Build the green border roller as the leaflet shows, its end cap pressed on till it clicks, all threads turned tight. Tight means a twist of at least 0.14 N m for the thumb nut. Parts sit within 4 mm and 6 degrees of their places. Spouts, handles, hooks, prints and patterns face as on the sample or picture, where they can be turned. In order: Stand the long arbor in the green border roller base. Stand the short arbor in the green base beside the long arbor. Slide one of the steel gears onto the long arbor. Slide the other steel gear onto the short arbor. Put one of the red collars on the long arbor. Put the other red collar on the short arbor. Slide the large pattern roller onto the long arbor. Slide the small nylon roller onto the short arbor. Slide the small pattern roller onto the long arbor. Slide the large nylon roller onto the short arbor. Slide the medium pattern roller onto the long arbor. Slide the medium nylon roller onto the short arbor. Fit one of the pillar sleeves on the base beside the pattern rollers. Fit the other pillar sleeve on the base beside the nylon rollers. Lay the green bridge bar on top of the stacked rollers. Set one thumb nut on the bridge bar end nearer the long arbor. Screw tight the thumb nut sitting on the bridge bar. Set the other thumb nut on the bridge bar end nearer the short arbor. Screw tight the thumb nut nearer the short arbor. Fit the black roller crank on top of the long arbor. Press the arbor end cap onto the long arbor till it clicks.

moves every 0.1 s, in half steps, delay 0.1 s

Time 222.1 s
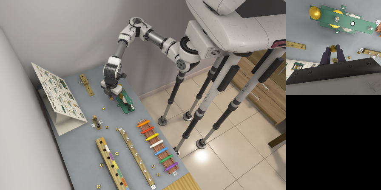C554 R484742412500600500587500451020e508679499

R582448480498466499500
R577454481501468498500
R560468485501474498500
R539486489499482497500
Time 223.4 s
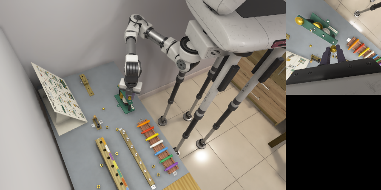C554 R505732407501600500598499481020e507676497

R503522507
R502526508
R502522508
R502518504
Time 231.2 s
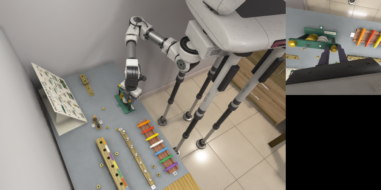C554 R506741408500600499585499447027e508680499

R500500500500458500500
hold
R500500500500500500500
R500500500500500500473
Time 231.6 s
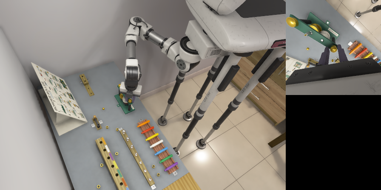C554 R506741408501600499599499484027e508680499

hold
hold
hold
hold
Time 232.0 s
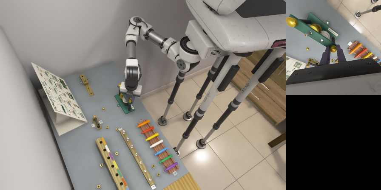C554 R506741408501600499599499484021e508680499

hold
R499500502502526501500
R499500502502570501500
R499500502500600500500
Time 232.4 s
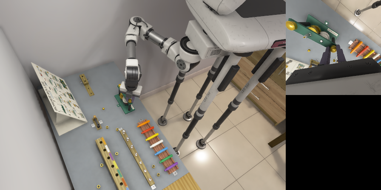C554 R506741408501600500595499470020e508680499

R497500501500610500500
R497500501500612500500e500500500
R497500501500614500500
R497500501500614500500
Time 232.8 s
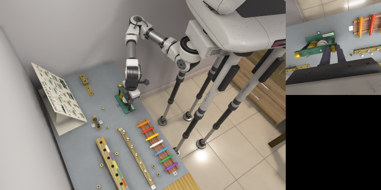C554 R506741408501600499544499410020e508679499

R496500502500614500500
R496500502500612500500
R496500502500612500500
R498500503500614500500
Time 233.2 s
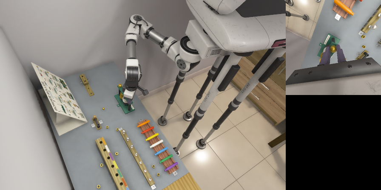C554 R506741408501600499462500407020e508677499

R497500505500614500500
R497500505501614498500
R497500505501614498500
R497500505503612499500
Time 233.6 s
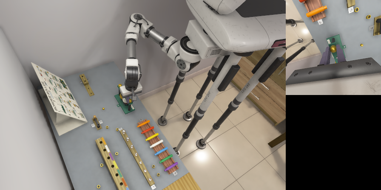C554 R506741407501600499406500466020e508675499

R499500506503612499500
R499500506503614499500
R500500504503614499500e500494500
R500500504501612498500
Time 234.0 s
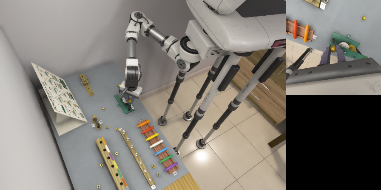C554 R506741407500600499412501548020e509672498

R500500504501612498500
R501500505501614498500
R501500505501614498500
R502500504501612498500
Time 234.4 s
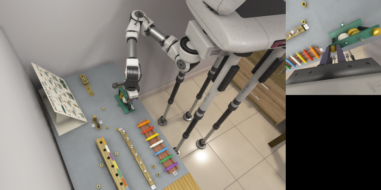C554 R505741408500600499477501597020e509670498

R501500503501612498500
R501500503499612497500
R501500503499614497500
R501500503501614498500
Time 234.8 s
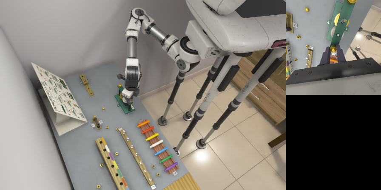C554 R506741408500600499556500583020e509666497

R501500503501612498500e502488497
R502500501501588498500
R500500500500544500500
hold
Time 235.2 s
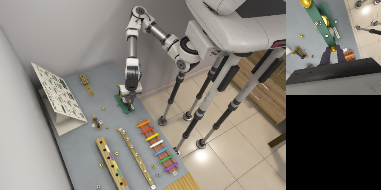C554 R506741408500600499596500527020e510663497

hold
R499500502500500500510
R500500500500500500506
hold
hold
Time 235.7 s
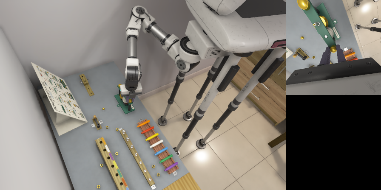C554 R506741408500600499597500525030e510663497

R500500500500492500500
R500500500500454500500
R500500500500412500500
R500500500500392500500
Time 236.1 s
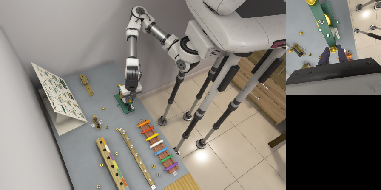C554 R506741408500600499588500547026e510663497

R500500500500388500500
R500500500500388500500e496520502
R500500500502390501500
R499500502501390503500
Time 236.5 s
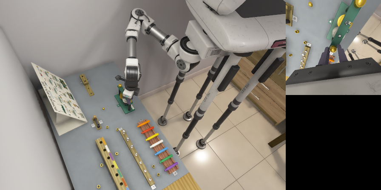C554 R506741408501600500514500599026e509667497

R500500500500388500500
R500500500500388500500
R500502500500388500500e499522506
R502500501500390500500
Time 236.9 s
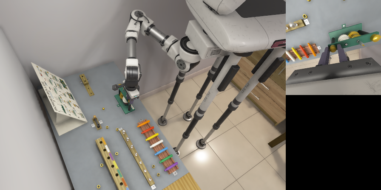C554 R506741408500600500444500583026e509669498

R500500500500390500500
R500500500500388500500
R500500500500388500500
R500500500500390500500
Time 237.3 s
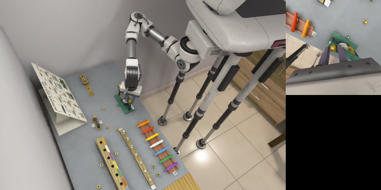C554 R506741408501600500401501514026e509673498

R500500500500390500500
R500500500500388500500e499516502
R500500500500388500500
R500500500500388500500
